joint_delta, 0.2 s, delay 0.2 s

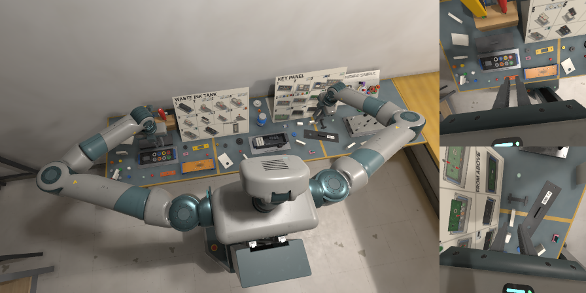R joints 89 69 -114 93 -92 65 -66, 546 -533 92, 0 0 -100, -100 0 0, 28. L joints 105 71 -106 130 -88 85 -122, 445 368 262, 0 0 -100, 0 -100 0, 16. Torso joints 847. Base. Camera -24 137 1265, 38 -5 -92, -16 -99 -1

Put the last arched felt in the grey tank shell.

R501500499498496499510500 B500500500
